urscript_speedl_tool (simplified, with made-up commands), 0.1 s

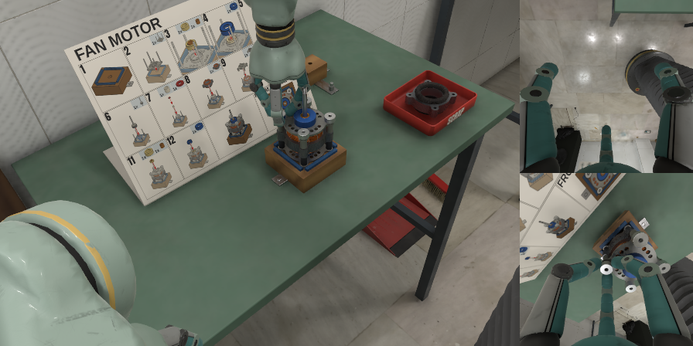R -5 549 669, 0 100 0, 80 0 -60, 19, tips 0 -17 147, 16 8 147, -14 10 146. L -127 444 124, 0 100 0, 35 0 94, 142, tips 0 82 147, 71 -41 147, -71 -41 147. Base. Camera 676, -5 72 69, 100 7 0

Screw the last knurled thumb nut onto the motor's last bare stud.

right: speedl(in_tool([0.000, 0.000, 0.000, 0.00, 0.00, -2.18]), a=5)
right: rq_move(218)
right: set_thumb([0.000, 0.000, 0.000])
right: set_index([0.000, 0.000, 0.000])
right: set_middle([0.000, 0.000, 0.000])
left: speedl(in_tool([0.000, 0.000, 0.000, 0.00, 0.00, 0.00]), a=5)
left: rq_move(0)
left: set_thumb([0.000, 0.000, 0.000])
left: set_index([0.000, 0.000, 0.000])
left: set_middle([0.000, 0.000, 0.000])
set_base([0.000, 0.000, 0.00])
